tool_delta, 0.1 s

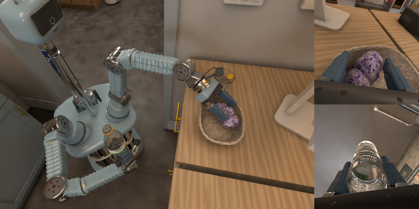R -158 610 213, 1 -100 0, -73 0 69, 58. L 249 549 333, 72 40 -57, -58 -10 -81, 72. Camera 1542, -2 83 55, 100 3 0

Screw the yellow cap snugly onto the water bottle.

R500500500500500500495 L504500496500500500500
